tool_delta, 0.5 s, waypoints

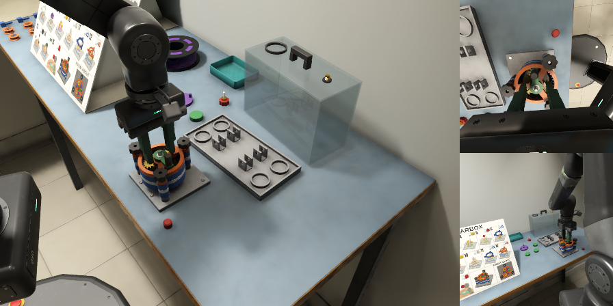R -138 479 525, 0 100 0, -78 0 -62, 36. Base. Camera 567, -1 68 73, 100 1 0

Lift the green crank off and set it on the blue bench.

R500500503500500500464 B500500500
